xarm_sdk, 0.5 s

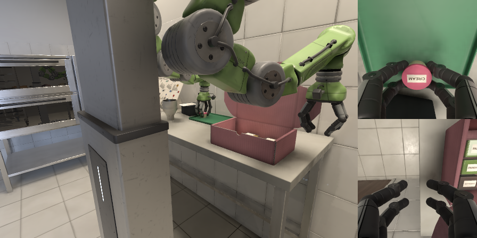R 424 -281 118, 4 0 -100, 0 100 0, 32, tips 18 -24 146, 18 24 146, -18 24 147, -18 -24 146. L 611 395 28, 0 7 -100, -100 0 0, 30, tips 18 23 147, 18 -23 147, -18 -25 147, -18 23 147. Base. Camera -269 -425 315, 61 75 -26, 77 -64 -4
right.set_servo_cartesian([424.2, -281.1, 118.3, 179.8, 2.1, 179.9])
right.set_gripper_position(215)
right.move_thumb(18.4, -24.1, 146.3)
right.move_index(18.4, 23.8, 146.4)
right.move_middle(-18.4, 23.6, 146.6)
right.move_ring(-18.4, -23.8, 146.3)
left.set_servo_cartesian([610.8, 395.0, 28.4, -179.9, 4.0, -90.1])
left.set_gripper_position(203)
left.move_thumb(18.5, 22.9, 146.6)
left.move_index(18.4, -23.3, 147.2)
left.move_middle(-18.4, -25.4, 146.9)
left.move_ring(-18.4, 22.8, 147.2)
base.move(0.0, 0.0, 0.0)

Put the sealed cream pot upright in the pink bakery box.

right.set_servo_cartesian([424.0, -281.1, 118.4, 179.7, 2.0, 179.9])
right.move_thumb(18.4, -24.2, 146.2)
right.move_index(18.4, 23.6, 146.3)
right.move_middle(-18.4, 23.5, 146.4)
right.move_ring(-18.4, -23.9, 146.3)
left.set_servo_cartesian([580.0, 367.4, 75.4, -180.0, 3.9, -90.1])
left.set_gripper_position(77)
left.move_thumb(18.5, 12.7, 143.5)
left.move_index(18.4, -10.0, 142.5)
left.move_middle(-18.4, -10.3, 141.8)
left.move_ring(-18.4, 9.7, 142.1)
base.move(0.1, 0.0, 0.0)
